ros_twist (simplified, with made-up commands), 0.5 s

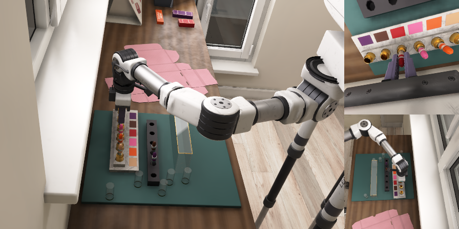R 799 -125 893, 1 1 -100, -1 100 1, 13. Base. Camera 803 848 1723, -14 -76 -63, -99 7 13

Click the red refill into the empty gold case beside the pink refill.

twist: {linear: {x: 0.000, y: 0.000, z: -0.038}, angular: {x: 0.00, y: 0.00, z: 0.00}}
gripper: {position: 0.000}
cmd_vel: {linear: {x: 0.000, y: 0.000}, angular: {z: 0.000}}
